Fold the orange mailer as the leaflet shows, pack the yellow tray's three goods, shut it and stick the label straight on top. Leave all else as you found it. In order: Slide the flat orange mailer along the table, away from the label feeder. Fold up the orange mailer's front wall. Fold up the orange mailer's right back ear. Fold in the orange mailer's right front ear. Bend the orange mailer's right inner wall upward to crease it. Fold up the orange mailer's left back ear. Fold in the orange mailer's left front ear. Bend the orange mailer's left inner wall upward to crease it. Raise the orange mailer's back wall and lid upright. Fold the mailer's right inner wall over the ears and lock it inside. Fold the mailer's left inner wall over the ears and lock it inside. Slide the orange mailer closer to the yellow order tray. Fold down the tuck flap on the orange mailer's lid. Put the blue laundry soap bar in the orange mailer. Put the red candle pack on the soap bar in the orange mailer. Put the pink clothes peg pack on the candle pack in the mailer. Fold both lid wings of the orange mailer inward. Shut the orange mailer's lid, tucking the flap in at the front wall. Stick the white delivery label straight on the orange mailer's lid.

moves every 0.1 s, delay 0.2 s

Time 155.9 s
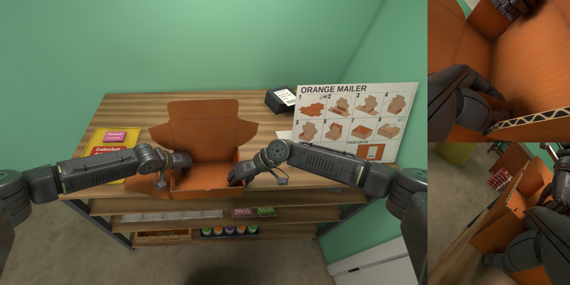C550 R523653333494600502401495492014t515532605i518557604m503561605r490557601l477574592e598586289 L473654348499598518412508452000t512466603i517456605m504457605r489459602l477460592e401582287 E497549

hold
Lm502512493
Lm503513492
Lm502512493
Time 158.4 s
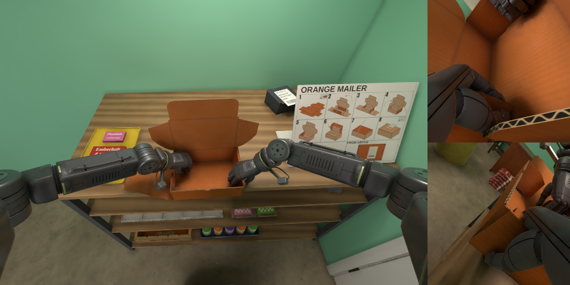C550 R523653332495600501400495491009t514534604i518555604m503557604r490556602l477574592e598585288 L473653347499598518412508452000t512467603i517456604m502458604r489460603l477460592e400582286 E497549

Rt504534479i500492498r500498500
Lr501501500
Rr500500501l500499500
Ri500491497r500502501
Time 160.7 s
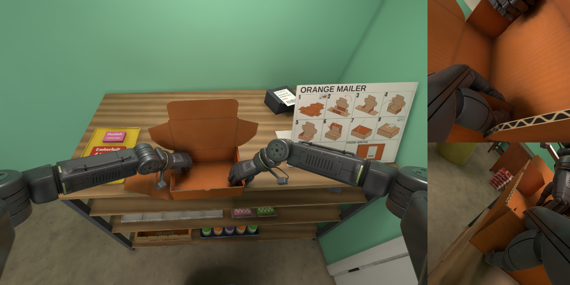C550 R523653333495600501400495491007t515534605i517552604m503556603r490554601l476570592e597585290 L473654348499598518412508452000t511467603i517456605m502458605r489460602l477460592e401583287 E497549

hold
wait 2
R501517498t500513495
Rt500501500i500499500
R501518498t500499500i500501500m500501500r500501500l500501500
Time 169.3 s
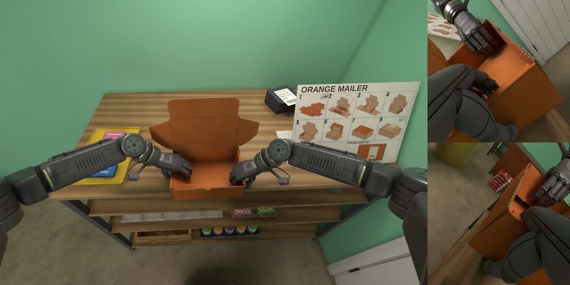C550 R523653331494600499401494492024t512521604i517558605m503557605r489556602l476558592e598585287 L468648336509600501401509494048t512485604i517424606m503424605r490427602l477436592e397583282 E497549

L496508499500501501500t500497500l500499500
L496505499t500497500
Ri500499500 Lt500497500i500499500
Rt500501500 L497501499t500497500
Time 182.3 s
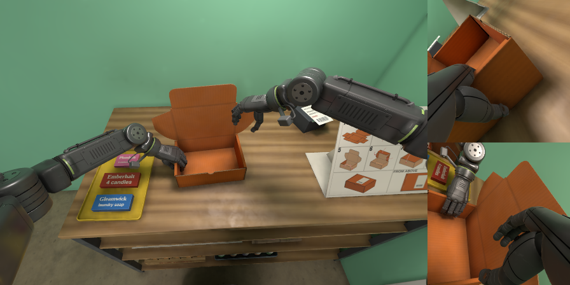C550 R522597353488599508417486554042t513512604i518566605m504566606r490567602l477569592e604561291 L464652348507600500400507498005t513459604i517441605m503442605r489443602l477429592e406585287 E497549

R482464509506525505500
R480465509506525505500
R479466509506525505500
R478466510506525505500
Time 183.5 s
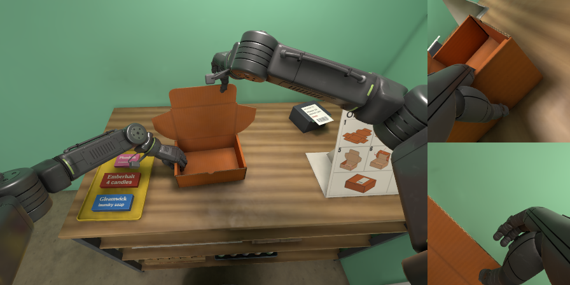C550 R502575371490594532474467591042t513512604i518566605m504566606r490567602l477569592e582555306 L464652347507600500400507498005t513459604i518441605m503442605r489443602l477429592e406585287 E497549

R501500499
hold
R500501499t500504500i499496500m500496499r500496500l500495500 L500500499t501482491i500507498m500507497r501502500l500501500
R499506501500499500500t500505500i499495500m500494500r500495500l500494500 L500502499t503471483i499513497m500510496r501504499l500502500
R498512502500498500500t500505500i500495500r500495500 L501503499t504468480i499515496m501511496
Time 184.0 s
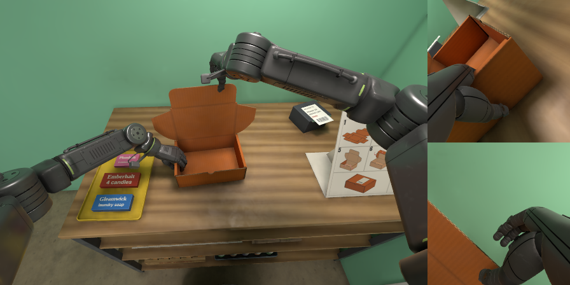C550 R502576371491594533475466591042t513512604i518566605m504566606r490567602l477569592e581555307 L464652347507600500400507498005t513459604i517441605m503442605r489443602l477430592e406585287 E497549

R497516504t500504500i500495500m500495500r500495500l500495500 L501505499r500505499l500502500
R497518504500497500500t500504500i500495500m500495500r500495500l500495500 L501506499m501512495
R497518505i500495500m500495500r500495500l500495500
R498516505500497500500t500504500i500495500m500495500r500495500l500495500 Ll500501500
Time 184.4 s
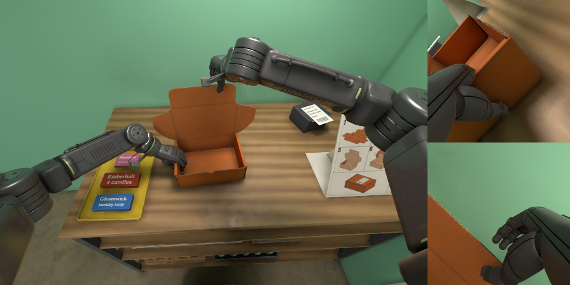C550 R501579373490594532473466590029t513518604i518560605m504560605r490560602l477561592e581558307 L464652348507600501400507498003t513458604i517441605m504442604r489443602l477432592e406586288 E497549

R499512503t500504500i500495500m500495500r500495500l500495500
R499506502t500504500i500495500m500495500r500495500l500495500
R500502500500500500500t500504500i500495500m500495500r500495500l500495500
R500500500t500504500i500495500m500494500r500495500l500495500
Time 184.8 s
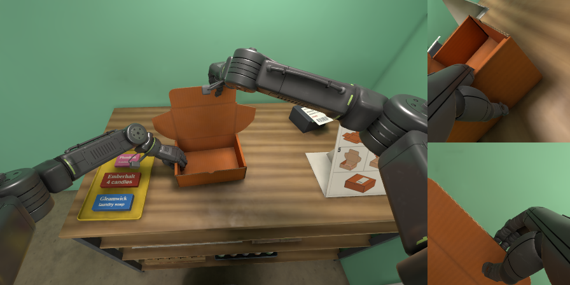C550 R500584374489594532471466589019t513522604i518554605m504553605r490554602l477555592e581560307 L464652348507600501400507498003t513458604i517442605m504443604r489444602l477433592e406586288 E497549

Rt500504500i500495500m500494500r500495500l500495500
Rt500505500i500495500m500494500r500495500l500495500
Rt500505500i500495500m500494500r500495500l500495500
Rt500505500i500494500r500495500l500495500
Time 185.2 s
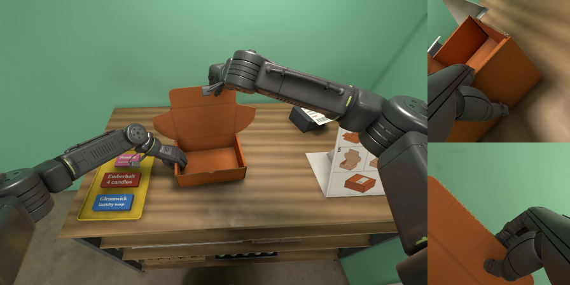C550 R500585374489594532471466590008t513526604i518548605m504546606r490548602l477549592e580560308 L464652348507600501400507498003t513458604i517442605m504443604r489444602l477433592e406586288 E497549

Rt500505500l500497500
R501500499502500501500t500503499i500497499m500498499r500495500l500496500
R502501496508500503500t502517493i499490495m500495497r500495500l500496500
R502502493515500505500t504529485i498484492m501492495
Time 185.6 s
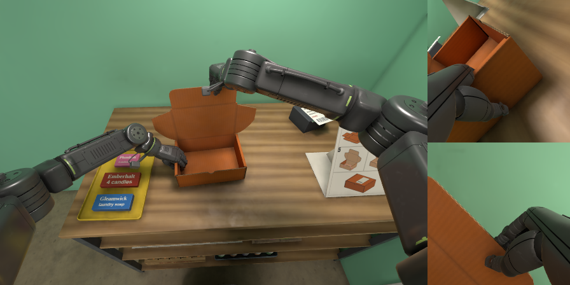C550 R500584374489594532471466590001t513529605i518545606m504542606r490543602l477544592e580560308 L464652348507600501400507498003t513458604i517442605m504443604r489444602l477433592e406586288 E497549

R502502490520500506500t504534480i498481490m501491494
R503503489522500507500t504532481m500490494r501494497l501498499
R502504489523500508500i497480490e513526487
R502504488523500508500r502493497
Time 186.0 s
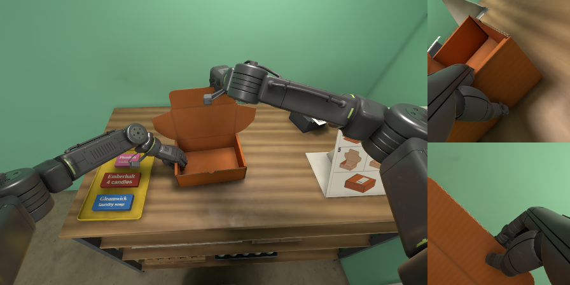C550 R501585373485587546473452583000t514533604i518544605m504541605r489540603l477541592e585566305 L464652348507600501400507498003t513458604i517442605m504443604r489444602l477433592e406586288 E497549

R502505486523500508500r502494497
R502508485523500508500 Lt503468479m500511496r501505499l501501500
R502510483523500508500
R503513482523500509500
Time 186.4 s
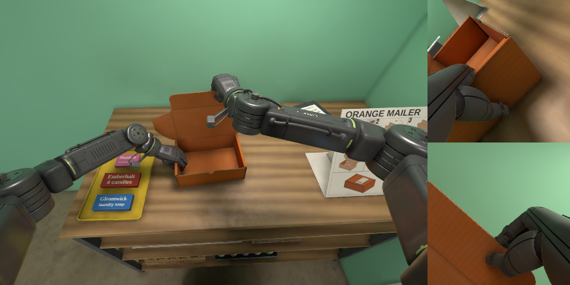C550 R501586370479572566477431568000t514531604i518543605m506540605r490539603l477541592e588575300 L464652348507600501400507498003t513458604i517442605m504443604r489444602l477433592e407586288 E497549

R502517481523500509500
R502522481523500509500e500536479
R501527482521500508500i498482491l503497499
R500532484519500507500
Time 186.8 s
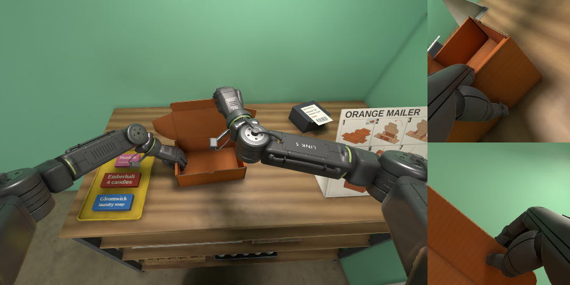C550 R502588364474551582484414549000t513532604i518542605m506541605r489539603l477542592e590587293 L464652348507600501400507498003t513458604i517442605m504443604r490444602l477434592e406586289 E497549

R498536487515499505500
R498535491511499504500i498483491r502492496l501498499
R498526495
Rt505533481i498485492l499500500
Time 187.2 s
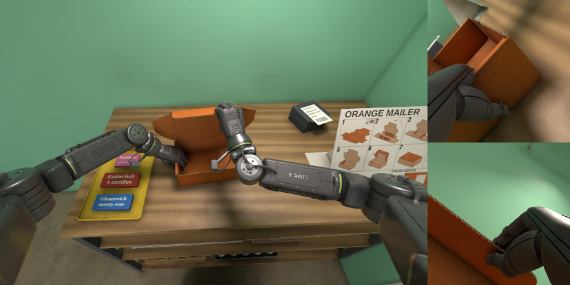C550 R503596360471531591490405529000t513531604i518541605m506541605r489540603l479540591e588595288 L464652349507600501400507498003t513458604i516442605m504443604r490444602l477434592e406586289 E497549

hold
hold
hold
Rm498487494r502490495 Li501514496l499500500
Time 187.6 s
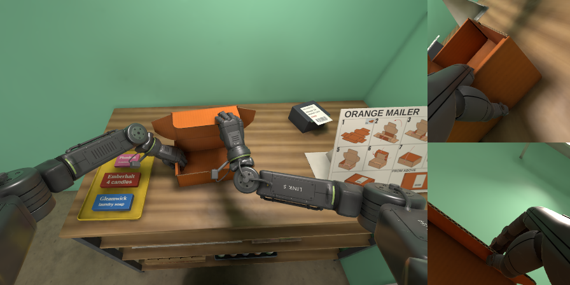C550 R503600359471525592491403524000t513531604i518542605m506543605r489541603l478539591e587597287 L464652349506600501400506498003t513458604i516442604m504443604r490444602l477434592e406586289 E497549

R496507501t503523490i498490495m498490495r502493497
R496510500t501506498i500498499m500498499r501498499
R497513500t501499500i501501500m502501500r501500500l500501500
R497514499t501499500i502501500m502501500r500501500l500502500
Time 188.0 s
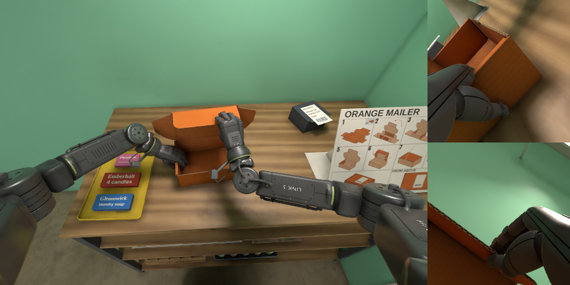C550 R503600358471525592491403524000t512531604i516543605m505543605r489542604l478539591e587597287 L464652349506600501400506498003t514458604i518442605m504443604r490444602l476434592e406586289 E497549

R498513498497500500500t501499499i500501499m501501499r500501499l500503500 Lm500510496r500504499l501502500
R499513497497500500500t501499499i500501499m500501499r501501499l500503500
R500513497t501495500i500509500m500507500r500506498l499507500
R500513498t500491500i500514499m499511499r501511498l499514501
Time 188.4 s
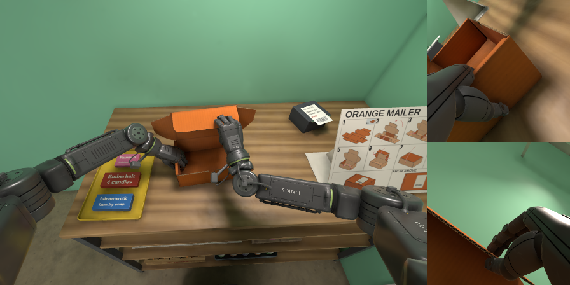C550 R503604357470527592491404526007t512527604i518546605m507547606r488547604l478542591e587599286 L464652349507600501400507498003t514458604i518442605m503443604r490444602l477435592e406586289 E497549

R500513498498500500500i500514499m497512498r501511498
R500516499497500499500t500497500i499511499m497508498r502509498
R500519500496500499500t500501501m497504499r502506498l500506500e497502500
R499522503495500498500m497500499e496501501
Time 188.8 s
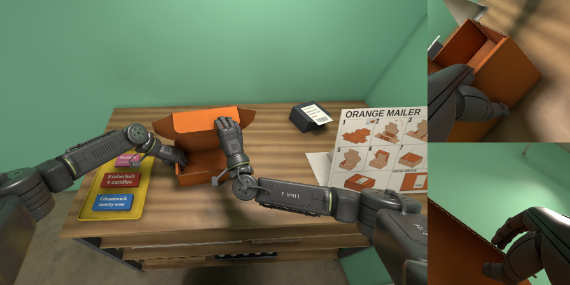C550 R503608356470529591491404527030t512519604i518561604m505562605r489561602l477555592e587600285 L464652348507600501400507498003t514458604i518442605m503443604r490445602l477436592e407586289 E497549

R499520505495500498500i499499500m497496499r501500499e496501502
R500515505t500501500i500496501m498492499r501500500
Ri500495501m499490499r499496501l500501500
Ri501495501m500488499
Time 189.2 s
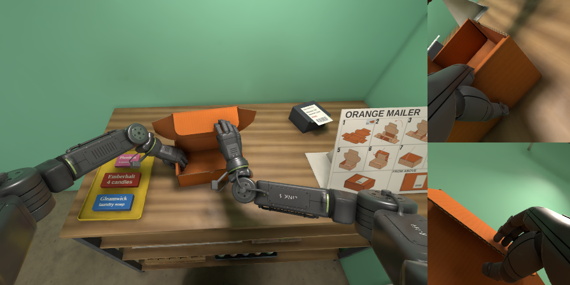C550 R503614357470533590489405531031t513521605i517562604m501567605r491563601l477559592e586600285 L464652349506600501400506498003t514458604i518442605m503443604r490445602l477436592e407586289 E497549

Rm500489499r499496501
Rm501490499
Rm501492499
hold
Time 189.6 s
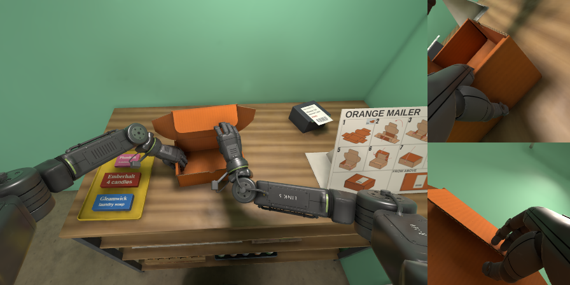C550 R503614357470533590489406531024t513521605i518558605m501558605r490558602l477560592e586600285 L464652349506600501400506498003t514458604i518442605m503443604r490445602l477436592e407586289 E497549

hold
R501485501497499499500m501497500 Lt501473484i500511497m501508497r500503499l500501500
R502469501496498499500 Lt500489495i500504499m500503499r500501500
R502455499495498499500m501499500e516479507 L499505498t500501500i500499500m500499500r500499500l500499500
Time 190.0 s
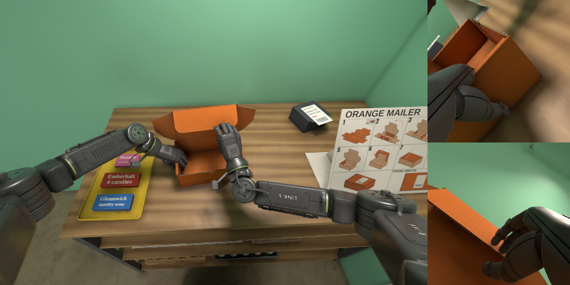C550 R503614357470534589489406532022t513521605i518558605m502554604r490558602l477560592e586600285 L464652348506600501400506498003t514458604i518442605m503443604r489444602l477436592e407586289 E497549

R503454495495498499500m501500500 Lt500501500i500499500r500499500l500498500
R506465484492499498500m501502501 Lt500501500i500498500m500498500r500498500l500497500
R511479474488499498500 L499503498t500501499i500498500m500498500r500497500l500497500
R519491477484498501500m501502501 L499495498t500506499i500495500m500495500r500495500l500494500
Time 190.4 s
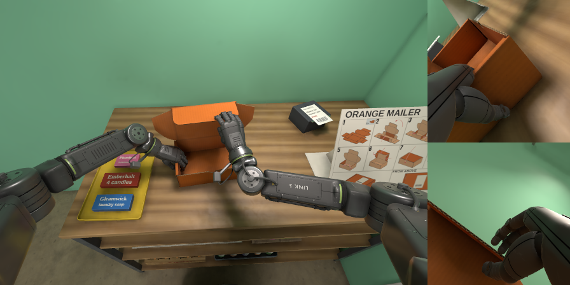C550 R504600355469540586487408538022t513521605i518558605m503554605r490558602l477560592e592594286 L464652348507600501400507498008t514461604i518440605m503442604r489443602l477434592e406586288 E497549

R526498487481497505500m500502500 L499485498t499520499i500487500m500489500r500490500l501493500
R532500498479496508500e533473487 L499469499t499529500i500479500m500484501r500486500l500490498
R535501504479496509500e533470486 L499455499t499528501i500480500m500482501r500483500l500488496
R537501506479496510500e532468485 L496450496500498500500t500524501i500486500m500481501r500485500l500489496
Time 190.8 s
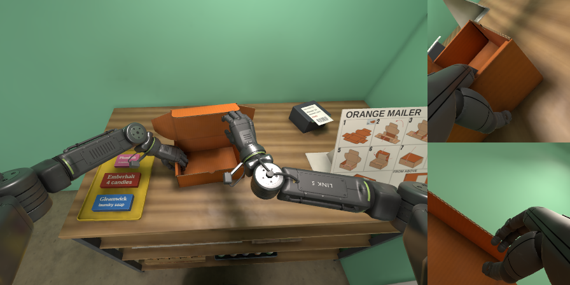C550 R511599350465555576489417555023t513521605i518558605m504557606r490558602l477560592e602588281 L464649347507600500400507498036t513477604i518427605m503431605r489433602l477426592e405584287 E497549

R537502507479496510500 L492453492500495500500t500517500m500486500r500486500l500492497
R537501508478496510500 L488465489499488500500i500496499m500493499r500493500l500495497
R536501509478496510500 L486478487499482500500i500499500m500499500r500498500l500497498
R535503511478496511500 L483488485499478500500i500501500m500503500r500502500
